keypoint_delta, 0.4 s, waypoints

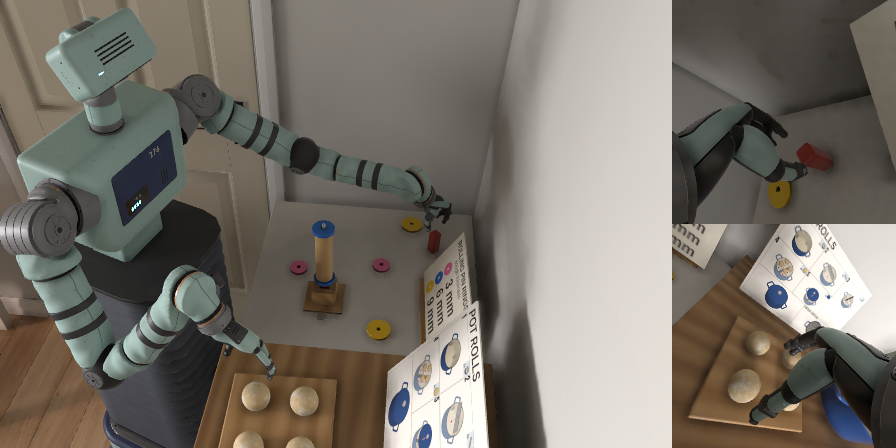R -164 1021 692, 0 100 0, 90 0 -43, 81, tips 13 -10 103, 18 89 104, 3 90 105. L 278 1160 1227, -1 100 0, -83 -1 -56, 27, tips 13 -12 104, 13 -66 105, 5 -37 62. Base. Camera 1262, 0 69 73, 100 0 0

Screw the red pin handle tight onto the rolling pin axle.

R499500500501499501501500501 L498502500500501498507500504t500500500i500500500m500500500 B500500500
